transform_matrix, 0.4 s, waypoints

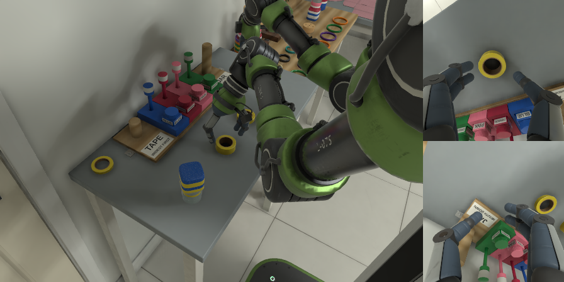R 512 -428 114, 0 0 -100, -70 71 0, 38, tips 0 -28 145, 12 27 147, -12 27 146. L 420 -143 60, 0 -1 -100, 50 86 -1, 67, tips 0 43 145, 12 -42 146, -12 -41 147. Base. Camera 144 424 689, 34 -60 -72, -85 -52 3
right matrix: -0.713 -0.701 0.000 0.512 -0.701 0.713 -0.001 -0.428 0.000 -0.001 -1.000 0.114; gripper: 0.038; thumb: 0.000 -0.028 0.145; index: 0.012 0.027 0.147; middle: -0.012 0.027 0.146
left matrix: -0.863 0.505 0.003 0.420 0.505 0.863 -0.008 -0.143 -0.006 -0.006 -1.000 0.060; gripper: 0.067; thumb: 0.000 0.043 0.145; index: 0.012 -0.042 0.146; middle: -0.012 -0.041 0.147
base: 0.000 0.000 0.000

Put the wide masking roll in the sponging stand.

right matrix: -0.713 -0.701 0.000 0.511 -0.701 0.713 -0.001 -0.427 0.000 -0.001 -1.000 0.113; index: 0.012 0.028 0.147
left matrix: -0.863 0.505 0.003 0.420 0.505 0.863 -0.008 -0.144 -0.006 -0.005 -1.000 0.023; gripper: 0.068; middle: -0.012 -0.042 0.147
